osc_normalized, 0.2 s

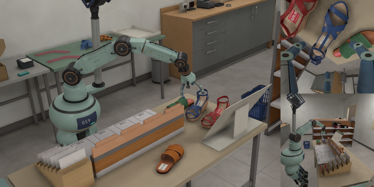R 472 549 160, 1 39 -92, -98 -18 -9, 126, tips 0 -71 147, 62 36 147, -61 36 147. Base. Camera 1747 -892 1049, -71 56 -42, 64 76 -6

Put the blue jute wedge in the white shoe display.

[0.004, 0.064, -0.122, 0.007, 0.011, 0.001, -0.77, 0.000, 0.000, 0.000, 0.000, 0.000, 0.000, 0.000, 0.000, 0.000, 0.000, 0.000, 0.000]
